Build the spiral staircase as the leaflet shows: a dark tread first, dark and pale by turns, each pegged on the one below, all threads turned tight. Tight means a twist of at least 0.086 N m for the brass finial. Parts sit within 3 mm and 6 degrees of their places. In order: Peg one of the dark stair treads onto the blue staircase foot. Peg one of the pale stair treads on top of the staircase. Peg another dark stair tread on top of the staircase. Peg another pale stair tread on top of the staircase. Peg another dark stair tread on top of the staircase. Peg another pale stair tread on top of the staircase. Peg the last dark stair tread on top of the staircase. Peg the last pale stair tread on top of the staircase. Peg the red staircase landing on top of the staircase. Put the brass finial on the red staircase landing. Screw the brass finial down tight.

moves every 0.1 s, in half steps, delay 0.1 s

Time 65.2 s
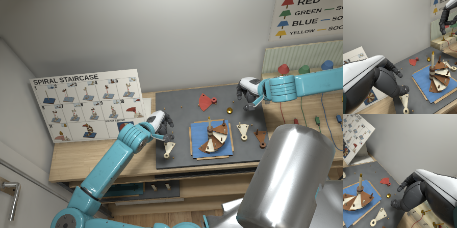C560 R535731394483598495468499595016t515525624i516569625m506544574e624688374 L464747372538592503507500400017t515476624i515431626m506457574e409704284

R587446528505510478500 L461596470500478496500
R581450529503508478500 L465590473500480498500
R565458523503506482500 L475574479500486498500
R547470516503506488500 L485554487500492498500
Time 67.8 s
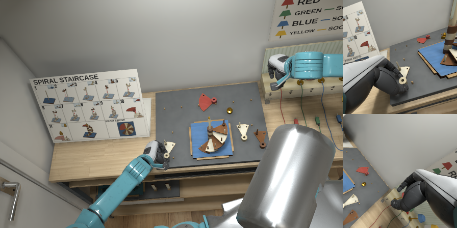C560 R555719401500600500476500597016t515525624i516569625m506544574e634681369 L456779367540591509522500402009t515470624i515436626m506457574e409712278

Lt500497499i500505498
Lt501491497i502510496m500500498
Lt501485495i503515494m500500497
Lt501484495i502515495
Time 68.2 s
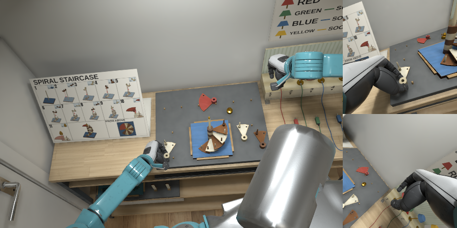C560 R555719401500600500476500597016t515525624i516569625m506544574e634681369 L456780367540591509522500402007t515469624i516439625m506456574e409712278

L500488498i502515495m500500497
L500464498m500500497
L506434502500504500500m500500497e494468494
L516410509500514500500m500500497
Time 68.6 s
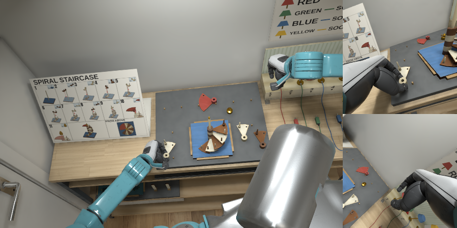C560 R555719401500600500476500597016t515525624i516569625m506544574e634681369 L456774366540591509522500402006t515469624i515439625m506456570e409709277

L527398515500524500500
L539400516500532500500t502485495m500500497
L547408520500538500500
L551412522500542500500m500500497
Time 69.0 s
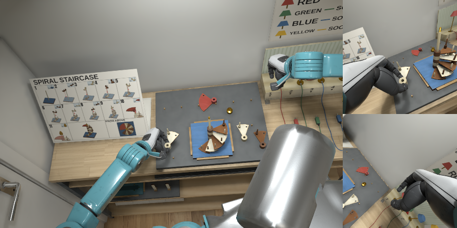C560 R555719401500600500476500597016t515525624i516569625m506544574e634681369 L463754369540592501503500400006t515469624i515439625m506456567e408704282

R500500500 L555416524500544498500
L559422526500544498500m500500497
L567430527498542500500
L575440531500542500500
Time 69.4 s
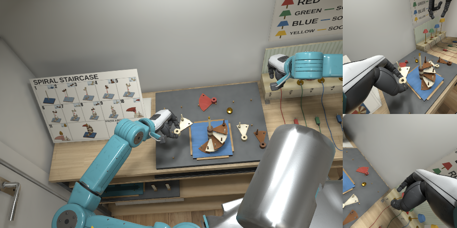C560 R555719401500600500476500597016t515525624i516569625m506544574e634681369 L475736374539591488471500404006t515468624i515439625m506456564e412702297

L586456534500538500500e542488596
L596480538500532500500e548492592
L585502532500524500500
L559520522500516498500
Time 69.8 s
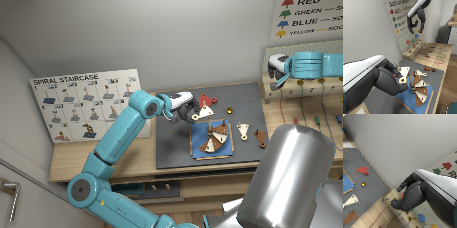C560 R555718401500600500476500597016t515525624i516569625m506544574e634681369 L494728381534591478446500416006t515468624i515439625m506456563e422701317

L530522511500508498500
L510512504
L502502502502500500500
hold
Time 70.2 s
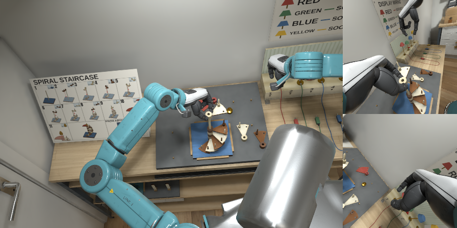C560 R555718401500600500476500597016t515525624i516569625m506544574e634681369 L500732383533591476442500419006t515468624i515439625m506456563e424703320

hold
L500502500502500500500
L500504500504498498500
L500510500
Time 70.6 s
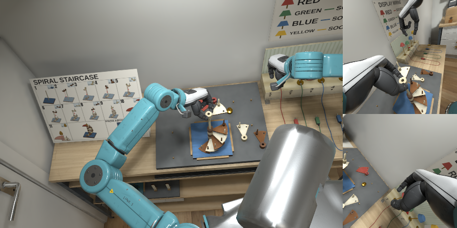C560 R555719401500600500476500597016t515525624i516569625m506544574e634681369 L500732383533591477442501419006t515468624i515439625m506456563e424703320

L500516500
L500520500
L500520500
L500526500
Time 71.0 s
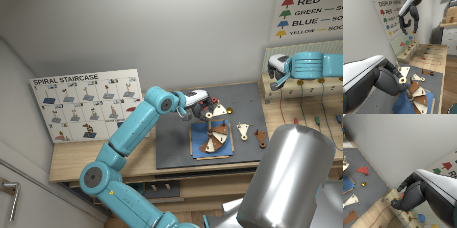C560 R555719401500600500476500597016t515525624i516569625m506544574e634681369 L500735383534591478443502418006t515468624i515439625m506456563e423705319

L502536500
L502544500
L500544500
L500528500
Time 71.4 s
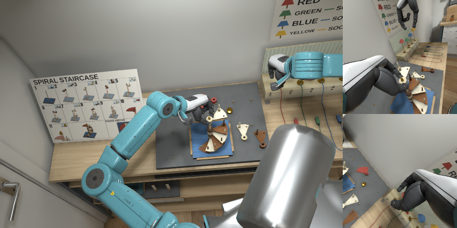C560 R555719401500600500476500597016t515525624i516569625m506544574e634681369 L500743383534591478443502418006t515469624i515439625m506456563e424709318

L500510500
hold
hold
L500504500
L502506500
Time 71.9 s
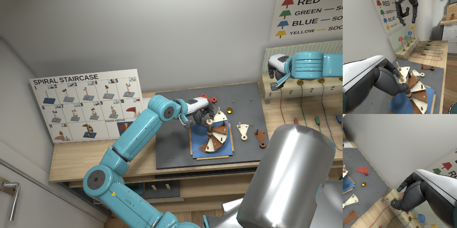C560 R555719401500600500476500597016t515525624i516569625m506544574e634681369 L500746383534591478443502418006t515469624i515439625m506456563e424710318

L502510502
L500512502
L500510500500508500500
L502508502500518500500
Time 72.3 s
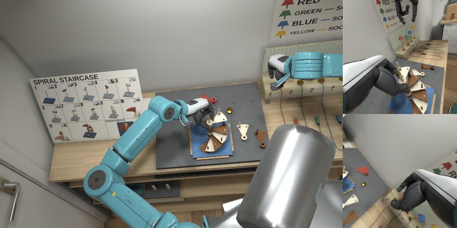C560 R555719401500600500476500597016t515525624i516569625m506544574e634681369 L500748383534591478442502418006t515469624i515439625m506456563e424711318

L502508502500518500500e511500514
L502510500
L500510500
L500512500500494500500
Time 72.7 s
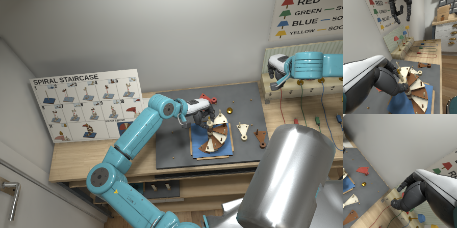C560 R555719401500600500476500597016t515525624i516569625m506544574e634681369 L500750383532591475435502424006t516469624i515439625m506456563e425712320

L500512500500490500500
L500510498500490500500
L500512498500490500500
L500512500500492500500
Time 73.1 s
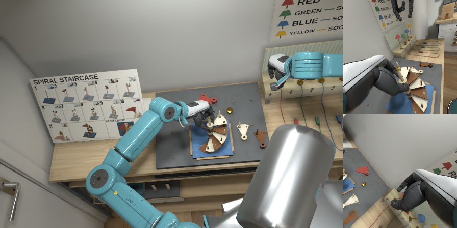C560 R555719401500600500476500597016t515525624i516569625m506544574e634681369 L500752383533591477440502420006t516469624i515439625m506456563e424712318

L500512500500494500500
L500508500
hold
hold
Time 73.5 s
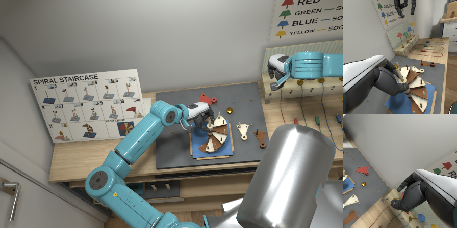C560 R555718401500600500476500597016t515525624i516569625m506544574e634681369 L500754383534591478443502418006t516469624i515439625m506456563e424713318

Lt501490497i502510497m500499500
Lt500498499i500502499m500499500
Lt500501500i500499500m500501500
Lt500501500i500499500m500501500
Lt500502500i500498500
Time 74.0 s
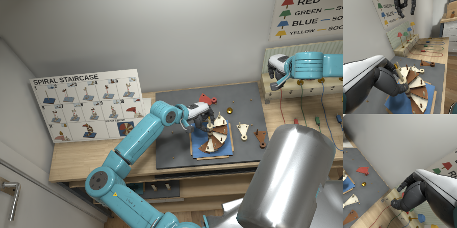C560 R555719401500600500476500597016t515525624i516569625m506544574e634681369 L500754383534591478443502418009t515471624i516438625m506456563e424713318

Lt500502500i500497500
Lt500505500i499493500m500500502
Li499493500m500500504
Lt500502500i499493500m500500508
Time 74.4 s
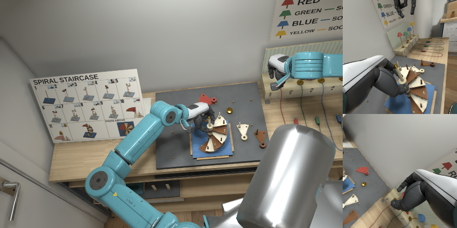C560 R555719401500600500476500597016t515525624i516569625m506544574e634681369 L500754383534591478443502418015t515475624i515433625m506457564e424713318

Li500495500m500500508
L500500500
L500498500m500500504
hold
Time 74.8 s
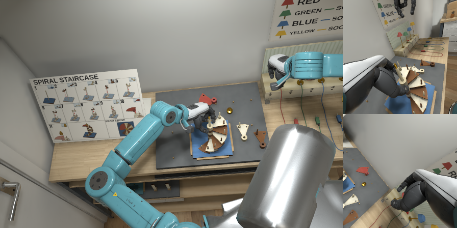C560 R555719401500600500476500597016t515525624i516569625m506544574e634681369 L500754383534591478443502418017t515475624i515428625m506457572e424713318

L500496500i500501500
L496490502i500503500
L488472510498500502500t500501500
L497458512496494502500
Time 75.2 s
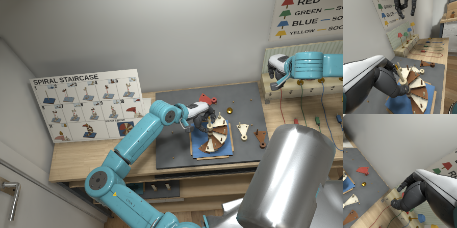C560 R555719401500600500476500597016t515525624i516569625m506544574e634681369 L499751384534591478443501418016t515475624i515430625m506457574e424712318

L540460498498482502500
L581472483500472500500
L605486474500468500500
L611498469500468500500
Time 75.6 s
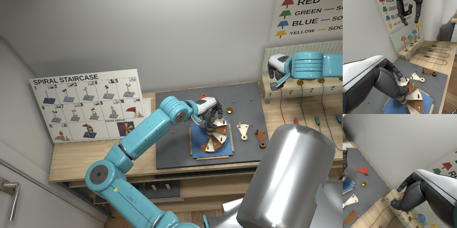C560 R555718401500600500476500597016t515525624i516569625m506544574e634681369 L513745382536592483458500409017t515476624i515431625m506457574e427708323

L611508467500466498500e556504554
L609514467500464498500
L603518470500460498500
L591526474500454498500
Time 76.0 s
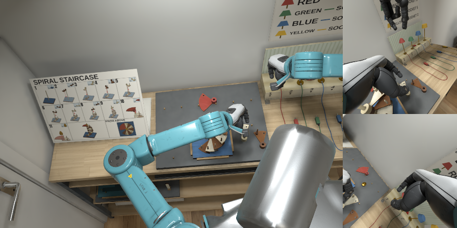C560 R555719401500600500476500597016t515525624i516569625m506544574e634681369 L536748375539592493483500401017t515476624i515431625m506457574e442711335

L571540479500446500500
L549554484500442500500e593550528
L524564491502442498500e577552513
L506570496502448500500e558554500
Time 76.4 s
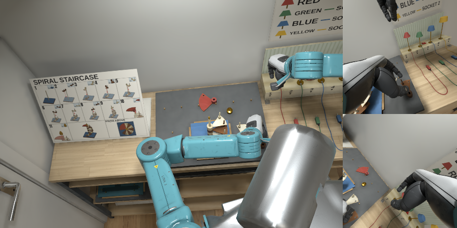C560 R555719401500600500476500597016t515525624i516569625m506544574e634681369 L547759372540591509523500403017t515476624i515431625m506457574e461722341

L500564496500464500500e540546492
L500550498500480500500e522530491
L500528500
hold
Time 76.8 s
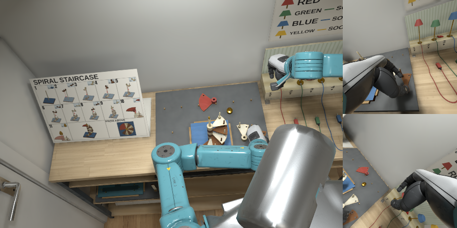C560 R555718401500600500476500597016t515525624i516569625m506544574e634681369 L547769372537591517541500409017t515476624i515431625m506457574e466728340

hold
L500514500
L498528500
L498538498
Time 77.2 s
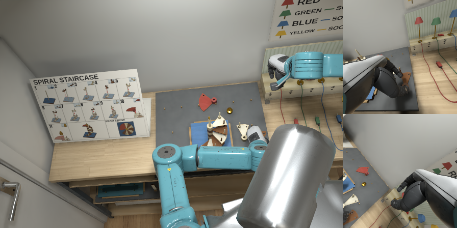C560 R555719401500600500476500597016t515525624i516569625m506544574e634681369 L547772372537591517540500409017t515476624i515431625m506457574e466730339

L500540498
L500534500
L500526500
L500514500
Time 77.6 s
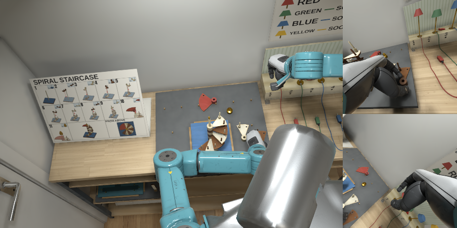C560 R555719401500600500476500597016t515525624i516569625m506544574e634681369 L547780372537591517540500409017t515476624i515431625m506457574e466734337

L500504500
Le500494504
hold
hold
